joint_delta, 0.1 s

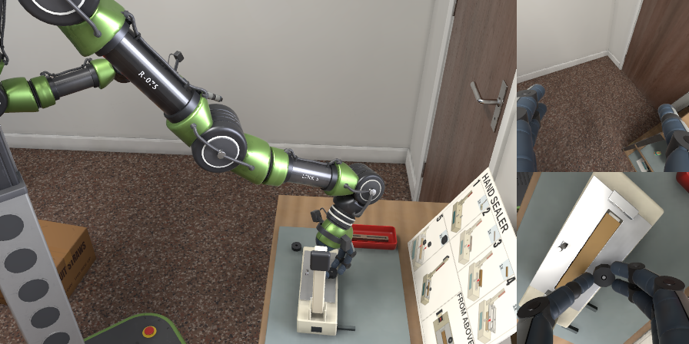R joints 21 27 41 -14 -105 -21, 484 -403 88, 0 0 -100, 100 2 0, 19, tips 0 -19 145, 12 17 146, -12 17 146. L joints -1 -29 122 39 -38 69, 471 206 300, 78 26 -57, 31 -95 0, 126, tips 0 75 145, 12 -74 147, -12 -74 147. Torso joints 813. Base. Camera -89 -1039 1010, 41 69 -60, 84 -54 -3

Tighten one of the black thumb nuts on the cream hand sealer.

R465448585351565248502t500500500i500501500m500501500 Li500500500 B500500500
